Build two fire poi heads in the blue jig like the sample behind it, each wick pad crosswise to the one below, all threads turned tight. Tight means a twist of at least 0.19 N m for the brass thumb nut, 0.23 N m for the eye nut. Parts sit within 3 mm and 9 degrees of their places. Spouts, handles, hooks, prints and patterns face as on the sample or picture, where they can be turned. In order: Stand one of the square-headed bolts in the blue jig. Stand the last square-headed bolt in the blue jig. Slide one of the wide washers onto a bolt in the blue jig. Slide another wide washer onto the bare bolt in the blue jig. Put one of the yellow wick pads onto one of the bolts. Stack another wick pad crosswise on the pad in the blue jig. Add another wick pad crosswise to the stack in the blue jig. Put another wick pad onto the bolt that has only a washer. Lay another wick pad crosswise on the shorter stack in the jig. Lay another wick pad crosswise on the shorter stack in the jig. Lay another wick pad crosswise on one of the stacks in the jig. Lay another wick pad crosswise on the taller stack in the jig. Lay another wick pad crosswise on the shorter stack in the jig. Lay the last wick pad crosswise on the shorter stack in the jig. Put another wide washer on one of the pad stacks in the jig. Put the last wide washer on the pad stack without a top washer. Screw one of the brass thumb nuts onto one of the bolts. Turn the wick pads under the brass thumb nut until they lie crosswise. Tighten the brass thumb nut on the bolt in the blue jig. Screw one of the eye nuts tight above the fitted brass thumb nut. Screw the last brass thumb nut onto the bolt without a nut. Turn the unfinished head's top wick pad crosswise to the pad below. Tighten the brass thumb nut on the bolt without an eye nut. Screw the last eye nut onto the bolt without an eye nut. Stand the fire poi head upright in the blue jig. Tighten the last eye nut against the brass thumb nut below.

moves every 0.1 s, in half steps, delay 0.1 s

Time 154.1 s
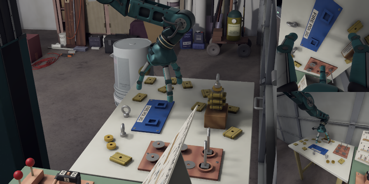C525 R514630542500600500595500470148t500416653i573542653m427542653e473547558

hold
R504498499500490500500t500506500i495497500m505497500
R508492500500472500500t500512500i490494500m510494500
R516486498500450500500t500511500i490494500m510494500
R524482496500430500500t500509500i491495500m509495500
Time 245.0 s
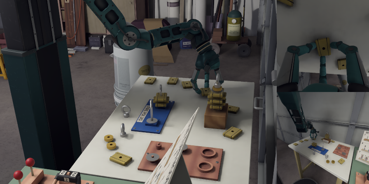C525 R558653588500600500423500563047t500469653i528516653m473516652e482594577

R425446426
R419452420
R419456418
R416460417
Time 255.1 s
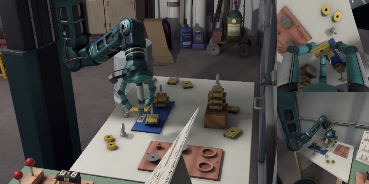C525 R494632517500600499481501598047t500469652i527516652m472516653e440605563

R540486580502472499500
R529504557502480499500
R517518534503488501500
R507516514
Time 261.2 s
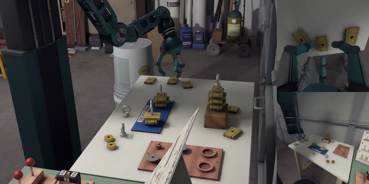C525 R528650625501600500444501583057t500463652i532518653m468518653e471594593

hold
hold
R505514502499500503500
R508526503
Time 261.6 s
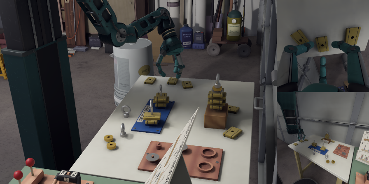C525 R528650625501600500444500583057t500463652i532518653m469518653e471594592

R507528501501502502500
R503524501
R500518500
R498512501
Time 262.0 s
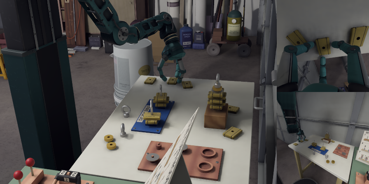C525 R529656625499600500445499583057t500463652i532518653m468518653e473593594

hold
R500502500
Rm499501500
hold
Rt500503500i497499500m502499500
Rt500505500i496497500m504498500
Rt500505500
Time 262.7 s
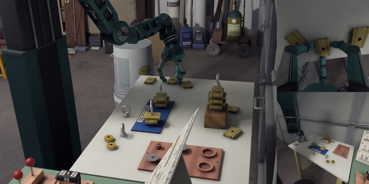C525 R529657625499600500445499583055t500465652i531518653m469518652e473593594

Rt500505500i496497500m504498500
Rt500505500i496497500m504498500
Rt500501500i499500500m504498500
Rt500501499i498499499m501499499
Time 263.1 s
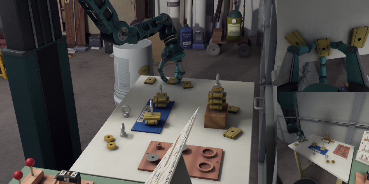C525 R529657625499600500445500583047t500469653i528516653m472516653e473593594

hold
hold
hold
hold
R499476494500498500500
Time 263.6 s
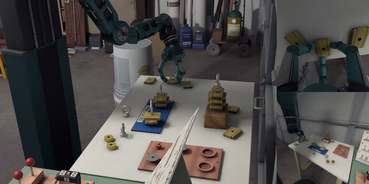C525 R529657625499600500445499583047t500469652i528516652m472516652e473593594

R497448486
R489426461500492500500
R482420433500488500500
R473426406500484500500
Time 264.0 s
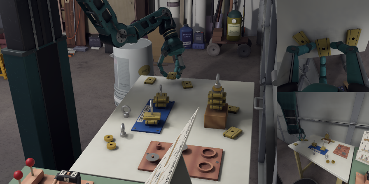C525 R528648622499600500442499582047t500469652i528516652m472516652e471596590

R470438392500482500500
R468452382498484501500
R468462377498486501500
R467470376498490501500
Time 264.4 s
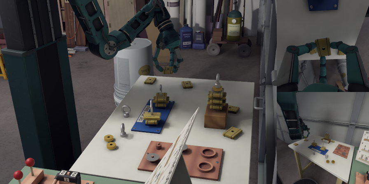C525 R522634600500600501433499574047t500469652i528516652m472516652e461602577

R466476374498492501500
R466482374
R466486374
R466492374497502499500
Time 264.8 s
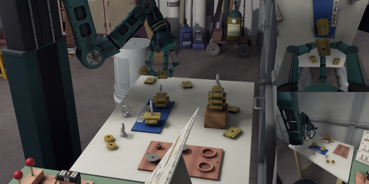C525 R515629573499600501429499570047t500469652i528516652m472516652e450605566

R466498374497504499500
R469504379498506501500
R471510389498506501500
R478520415497506499500
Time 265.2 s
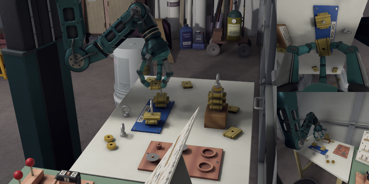C525 R507628544499600501431499572047t500469652i528516652m472516652e440605563

R486524445
R494516474
R499506494500500500500
hold
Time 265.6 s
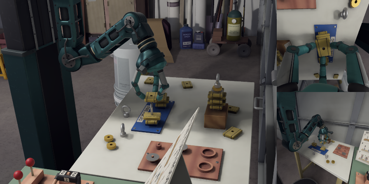C525 R504631534500600500432500574047t500469652i528516652m472516652e437605564

hold
R500502500
R500504500497500499500
R500506500
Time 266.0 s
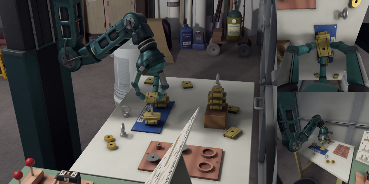C525 R504632534500600500432500574047t500469652i528516652m472516652e437605564

R500508500
R500510500
R500510500
hold
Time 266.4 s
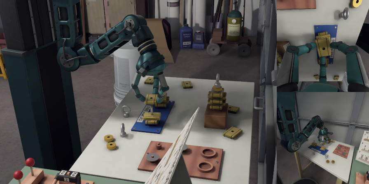C525 R504634534500600499432501574047t500469652i528516652m472516652e436605564

hold
hold
R500522500
R500544500
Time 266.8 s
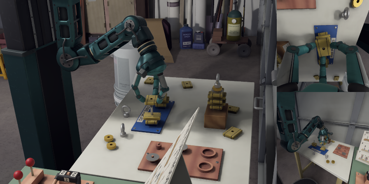C525 R505634534500600499432501574047t500469652i528516652m472516652e436605564

R500556500
R500552500
R500536500
R500518500
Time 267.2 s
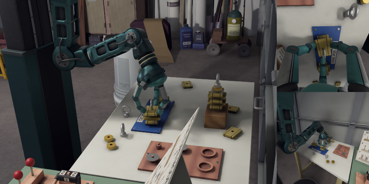C525 R504645534500600499432500574047t500469652i528516652m472516652e432605565

hold
hold
hold
Ri499499500
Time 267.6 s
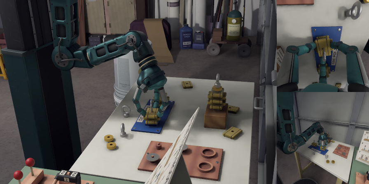C525 R505647534500600499432501574047t500469652i528516652m472516652e431605566

Rt500499500i500500501m501500500
Ri501501500m499501500
Rt500498500i502501500m498501500
Rt500497500i502501499m497502500
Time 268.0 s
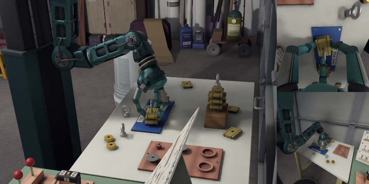C525 R505647534500600499432501574049t500468652i529517653m472516652e431605566

Rt500497500i502501500
Rt500497500i502501500
Rm499501500
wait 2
R497478504
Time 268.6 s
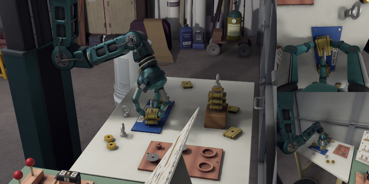C525 R505647534500600499432501574056t500464652i531518652m469518652e431605566

R495454512502498499500
R489440537502490499500
R481440565501480502500
R476456590501470502500
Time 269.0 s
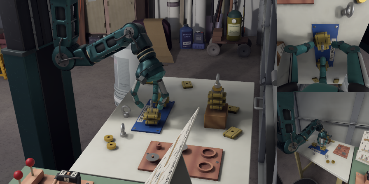C525 R503639537501600500430501572056t500464652i531518652m469518652e431605565

R475476602500462500500
R478492607500456500500
R482500607501454502500
R488508606503454501500
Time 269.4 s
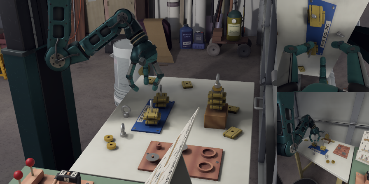C525 R498632558501600499414501551056t500464652i531518652m469518652e424604560

R493514606503454501500
R496518607503454501500
R499520610503456501500
R505526612503460501500
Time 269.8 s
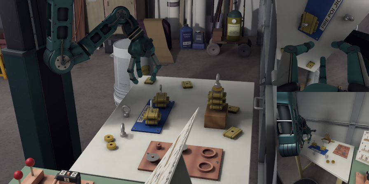C525 R497634580500600499402501520056t500464652i531518652m469518652e427604554

R510528614503464501500
R517532614503470501500
R519534614503474501500
R522536607502480499500
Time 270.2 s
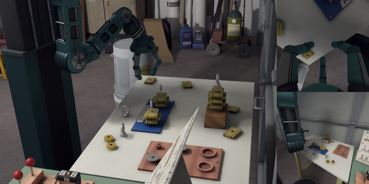C525 R498640603500600499400500494056t500464652i531518652m469518652e437605558

R522536598502484499500
R519534573503490501500
R513528547
R507516523502498499500
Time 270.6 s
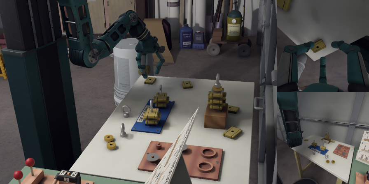C525 R502647624500600500402500482056t500464652i531518652m469518652e446605569

hold
hold
hold
R500516500
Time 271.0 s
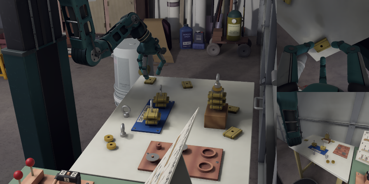C525 R503649627500600500402500481056t500464652i531518652m469518652e448605571

R501530502
R500532500
R500524500
R500518500
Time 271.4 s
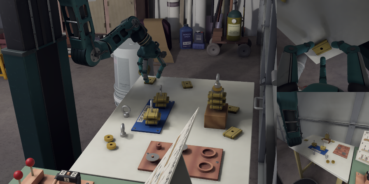C525 R503654627500600500402500481056t500464652i531518652m469518652e447605570

R500512500
R500506500
hold
hold
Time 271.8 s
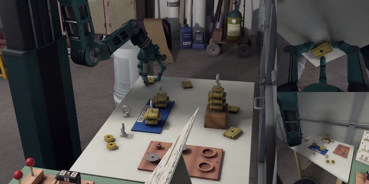C525 R503657627500600500402500481056t500464652i531518652m469518652e447605570

Rt500504500i496498500m504498500
R500502500
Rt500504500
Rt500504500i496498500m503498500
Rt500504500i496498500m503498500
Rt500499500i496498500m499500500
Ri499499500
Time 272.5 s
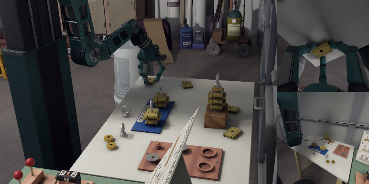C525 R503657627500600500402500481046t500469653i527516652m473516652e447605570

Rt500502500m501499500
hold
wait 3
R496486487500502500500
R490470467500506500500
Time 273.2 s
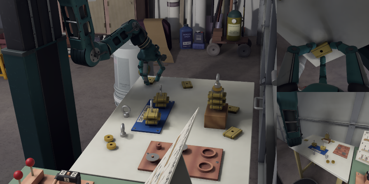C525 R503657627500600500402500481046t500469653i527516652m472516653e447605570

R483460439500512500500
R476458416500520500500
R474460399500526500500
R477462391500532500500
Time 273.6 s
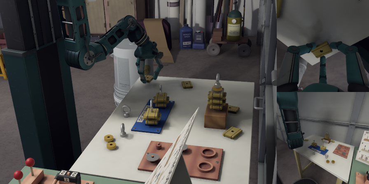C525 R500649615500600501401500490046t500469653i527516652m472516653e442606563

R481464391498536501500
R487466393498540501500
R492470394498546501500
R495472397498550501500
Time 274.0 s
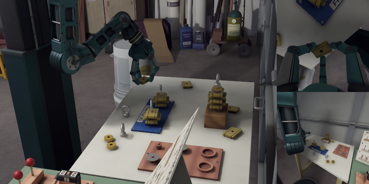C525 R496641592500600501401500516046t500469653i527516652m472516653e431604553

R498474398498552501500
R504476400498554501500
R508478400498556501500
R512478400498556501500
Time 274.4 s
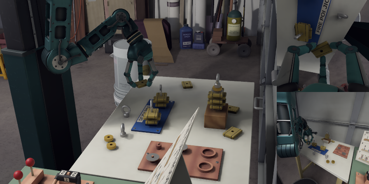C525 R495636571500600501414499551046t500469653i527516652m472516653e424603555

R514480399498554501500
R518484397497554499500
R521488400497550499500
R525492407498542501500
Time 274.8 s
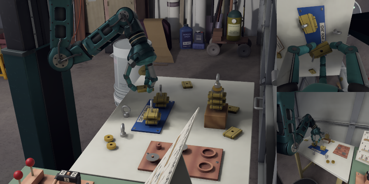C525 R498631547501600501444499583046t500469653i527516652m472516653e431605563

R521502427498530501500
R517512449498520501500
R510510475
hold
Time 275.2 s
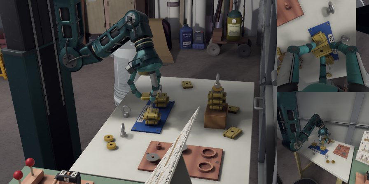C525 R502632534500600502461499592046t500469653i527516652m472516653e438605563

R500500500
hold
R500500500498500501500
hold
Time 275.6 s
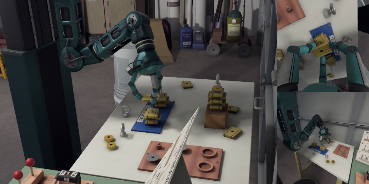C525 R502632533500600501462499593046t500469653i527516652m472516653e439605563

R503500501497502499500
R501502502
R500506500
R500510500
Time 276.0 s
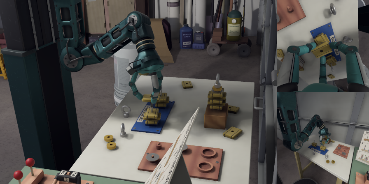C525 R502632533500600499463501593046t500469653i527516652m472516653e438605563

R500510500
hold
hold
hold
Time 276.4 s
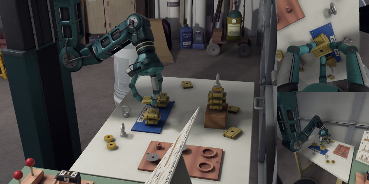C525 R502634533500600499463501593046t500469653i527516652m472516653e438605563

R500516500
R500534500
R500542500
R500540500
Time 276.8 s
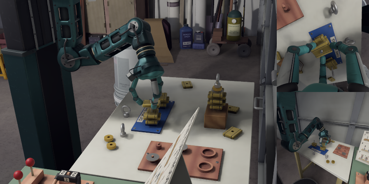C525 R502639533500600499463501593046t500469653i527516652m472516653e436605564

R500528500
R500516500
hold
hold
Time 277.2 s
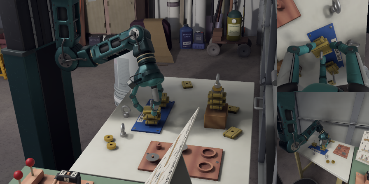C525 R502644533500600499463501593046t500469653i527516652m472516653e434605564

hold
Rt500501500m501500500
Rt500499500
Ri501501500m499501500
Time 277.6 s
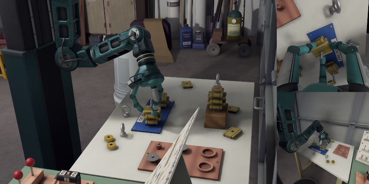C525 R502644533500600499463501593046t500469653i527516652m472516653e434605564

Rt500498500i502501500m498501500
Rt500498500i503502500m497501500
Rt500496500i503502500m497502500
hold
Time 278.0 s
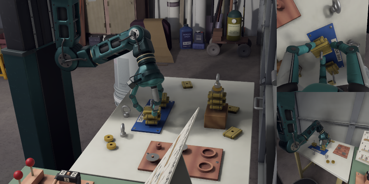C525 R502644533500600499463501593051t500467653i529517652m470517653e434605564

hold
hold
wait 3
R505484506500492500500t500498500i502501500m499501500
R513470513500482500500
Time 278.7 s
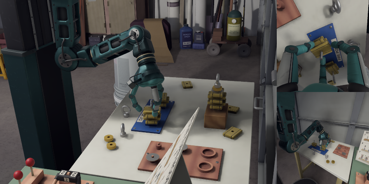C525 R502644533500600499463501593056t500464653i531518652m468518653e434605564

R530468530500466500500
R543476546501452502500
R554482558501442502500
R556488568500440500500
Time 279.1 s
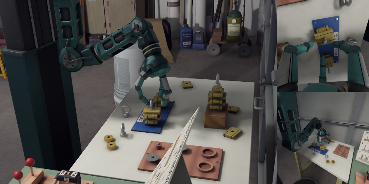C525 R509638540500600499438500579059t500462653i533519653m467519653e437605563

R560494575500444500500
R561498581502450499500
R560500589502458499500
R557504597502466499500
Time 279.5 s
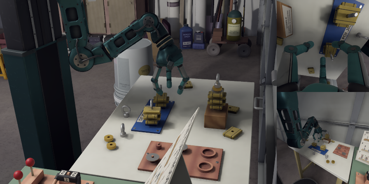C525 R522637557500600499413500549059t500462653i533519653m467519653e445605563

R555508602502476499500
R553510606502488499500
R548514610502502499500
R542518611502512499500
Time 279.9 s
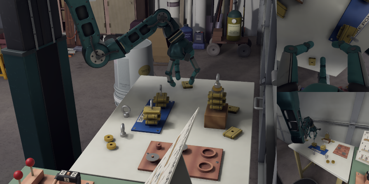C525 R535639582500600499407500536059t500462653i533519653m467519653e460603569

R535520610502524499500
R530524606502532499500
R523528596500538500500
R517532583500538500500
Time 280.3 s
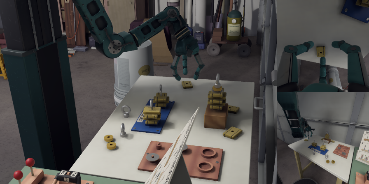C525 R541643602500600499415500552059t500462653i533519653m467519653e468600577

R512534559502530499500
R506532535502520499500
R503520514
hold
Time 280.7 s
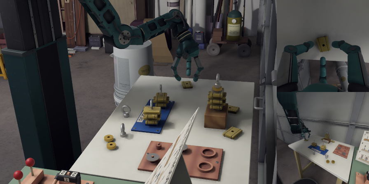C525 R543650613500600500426500568059t500462653i533519653m467519653e476595587

hold
hold
R500512500
R501524502
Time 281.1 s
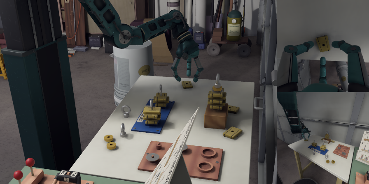C525 R543650613500600500426500568059t500462653i533519653m467519653e476594587

R501528502
R501524502
R501518502
R500512500
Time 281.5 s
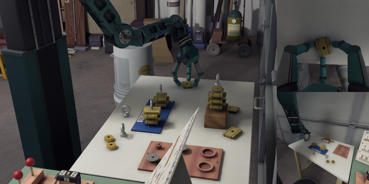C525 R543656613500600500426500568059t500462653i533519653m467519653e476594587

hold
Rt500500499
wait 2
Rt500503500i497499500m503498500
Rt500504500i496497500m505497500
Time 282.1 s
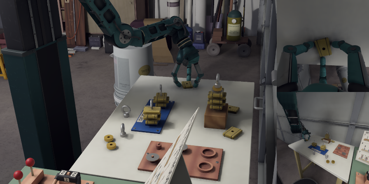C525 R543657613500600500426500568059t500462652i533519653m467519653e476594587

Rt500504500
Rt500504500i496497500m505497500
Rt500504500i496497500m505497500
Rt500504500i496497500
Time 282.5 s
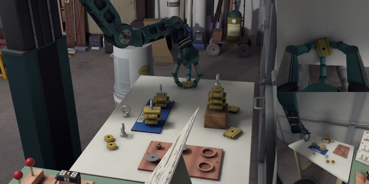C525 R543657613500600500426500568049t500467652i528516653m472516653e476594587

Rt500501500i498499499m502499499
hold
hold
R500502500
